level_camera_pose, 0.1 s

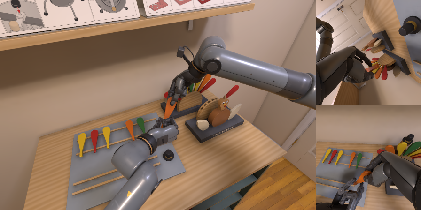R 34 360 449, -43 77 -47, -19 42 88, 3, tips 17 35 123, 24 55 125, 6 55 124, -13 41 59. L 6 414 400, -1 15 99, -100 -9 0, 8, tips 17 -30 124, 25 -64 125, 6 -45 64, -13 -42 57. Camera 592, -3 64 77, 100 5 0
R508590362457577453481542588003t500500500i500500500m500500500r500500500 L501604350499515599400491500008t500500500i500500500m500500500r500500500

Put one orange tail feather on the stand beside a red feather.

R509590363457578454480541589000t502513496i499493497m500496498r500501497 L500606347496521598400495497016t501506500i501494500m500502508r500501505
